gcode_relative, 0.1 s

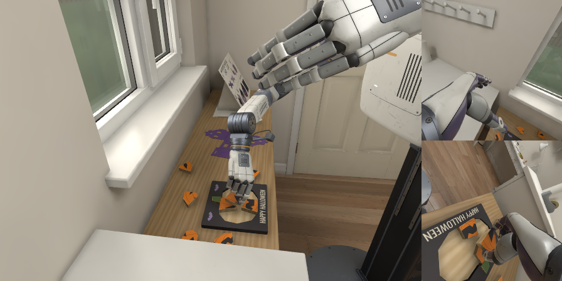R 477 -99 790, 28 -4 -96, -3 100 -5, 30, tips 15 16 124, 15 78 125, 7 43 70, -10 41 62, -22 40 56. L 473 170 1268, 38 -66 -65, -89 -44 -8, 96, tips 15 12 123, 21 -106 124, 4 -106 125, -13 -107 122, -28 -104 102. Base. Camera 627 504 1355, -11 -85 -51, -99 15 -5

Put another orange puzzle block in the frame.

T1 G91 G1 X1.3 Y-14.1 Z-2.2 A1.3 B-1.7 C6.5 S14.7
